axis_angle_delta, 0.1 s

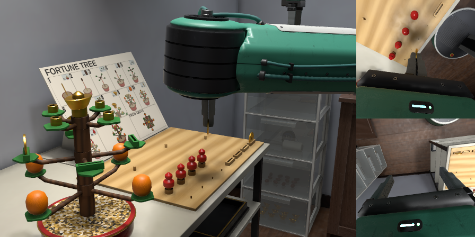R 410 -408 342, 0 0 -100, 0 100 0, 110. L 502 153 162, 1 -3 -100, -95 -33 0, 2. Base. Camera 184 998 431, 41 -87 -28, -91 -42 -1

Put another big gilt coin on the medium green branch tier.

right position: 0.0 0.0 0.0; rotation: -1.00 0.03 -0.01 0.1
left position: 0.5 5.3 1.9; rotation: 0.11 0.00 0.99 5.0; gripper: 0.0
base: 0.0 0.0 0.0
